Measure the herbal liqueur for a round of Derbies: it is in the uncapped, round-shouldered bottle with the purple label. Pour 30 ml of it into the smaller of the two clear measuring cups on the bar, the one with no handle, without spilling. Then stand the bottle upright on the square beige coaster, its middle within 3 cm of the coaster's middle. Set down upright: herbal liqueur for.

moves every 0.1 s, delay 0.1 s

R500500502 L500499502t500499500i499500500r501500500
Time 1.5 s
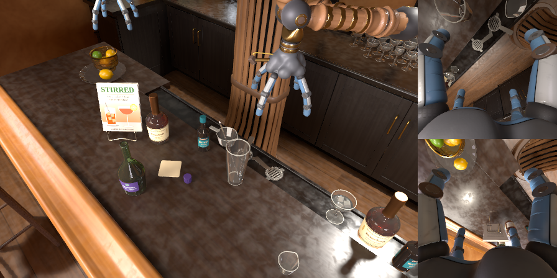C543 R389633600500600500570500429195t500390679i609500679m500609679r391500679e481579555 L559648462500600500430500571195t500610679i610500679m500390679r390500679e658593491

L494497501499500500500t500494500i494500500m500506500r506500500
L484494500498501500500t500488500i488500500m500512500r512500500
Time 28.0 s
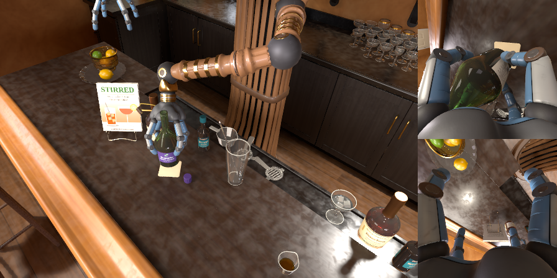C543 R389633600500600500570500429195t500390679i609500679m500609679r391500679e481579555 L458699450497584446436540566089t500553678i554499678m497445678r445500678e558606466

L500499504e496502501
Le497500501
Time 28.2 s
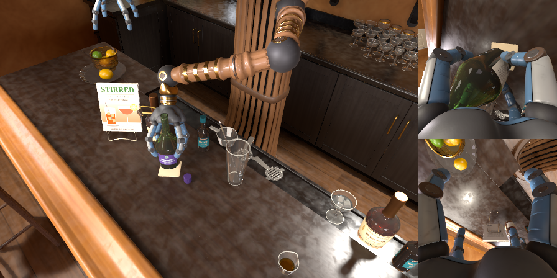C543 R389633600500600500570500429195t500390679i609500679m500609679r391500679e481579555 L459702450497584446436539566089t500553678i554499678m497445678r445500678e557608466

hold
hold
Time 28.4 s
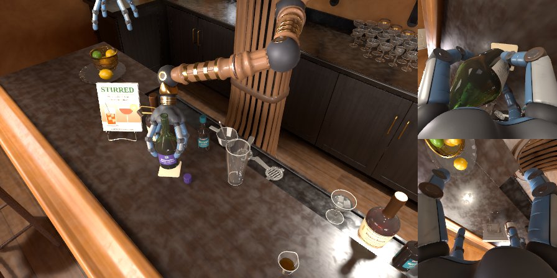C543 R389633600500600500570500429195t500390679i609500679m500609679r391500679e481579555 L458702450497584446436539566089t500553678i554499678m497445678r445500678e557607466

hold
hold
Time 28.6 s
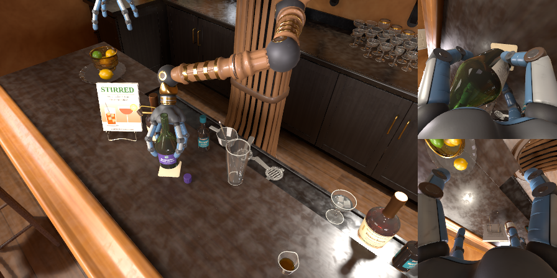C543 R389633600500600500570500429195t500390679i609500679m500609679r391500679e481580555 L458702451496584446436539566089t500553678i554499678m497445678r445500678e557607466

L501497501
L501497501
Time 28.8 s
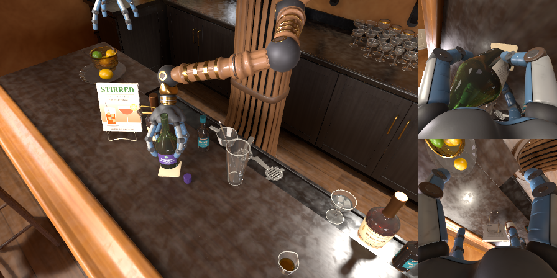C543 R389633600500600500570500429195t500390679i609500679m500609679r391500679e481580555 L458702450496584447436539566089t500553678i554499678m497445678r445500678e557607466

L501497502
hold
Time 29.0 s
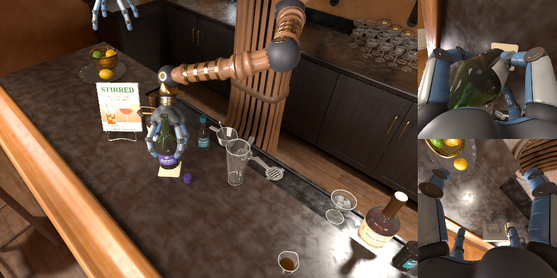C543 R389633600500600500570500429195t500390679i609500679m500609679r391500679e481580555 L459702450497584447436539566089t500553678i554499678m497445678r445500678e557608466

hold
L500501503
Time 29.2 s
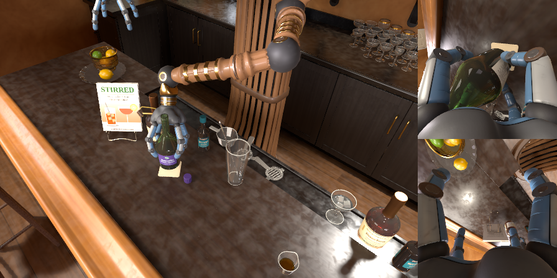C543 R389633600500600500570500429195t500390679i609500679m500609679r391500679e481580555 L459702450497584447436539566089t500553678i554499678m497445678r445500678e557608466

L500506503
L500510502
